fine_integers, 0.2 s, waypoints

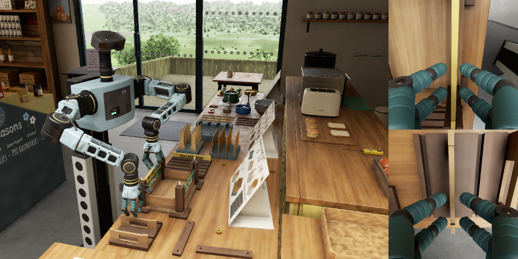R 464 -340 874, 0 0 -100, 25 -97 0, 15, tips 19 -16 131, 19 16 131, -19 16 131, -19 -16 131. L 353 -41 928, 1 0 -100, -97 -26 -1, 15, tips 19 16 131, 19 -16 131, -19 -16 131, -19 16 131. Base. Camera 1259 -1248 1676, -46 82 -35, 87 49 0
46366,-33969,87374,-31155,-4009,-29,1549,1892,-1567,13090,1857,1602,13092,-1857,1605,13093,-1857,-1587,13105,35329,-4141,92814,-24829,19057,-120,1498,1870,1557,13102,1857,-1561,13113,-1857,-1559,13122,-1857,1605,13136,0,0,0

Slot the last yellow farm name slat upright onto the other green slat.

46350,-33962,87385,-31162,-4011,-30,1553,1891,-1587,13096,1857,1557,13082,-1857,1559,13084,-1857,-1549,13122,35175,-2620,97864,-25395,18288,-91,1465,1870,1556,13111,1857,-1580,13109,-1857,-1573,13118,-1857,1621,13131,6,11,0
